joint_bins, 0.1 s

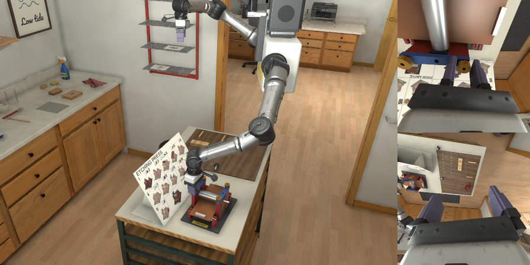R joints 122 21 -99 79 -62 98 -123, 544 -87 699, 0 0 -100, 0 -100 0, 94. L joints 22 64 -42 71 71 -67 152, 425 597 156, 0 1 -100, 47 89 1, 30. Torso joints 749. Base. Camera 345 1841 1195, 4 -86 -50, -100 -5 1

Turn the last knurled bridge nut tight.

128 128 128 128 128 128 128 255 128 128 128 128 128 128 128 1 128 128 128 128
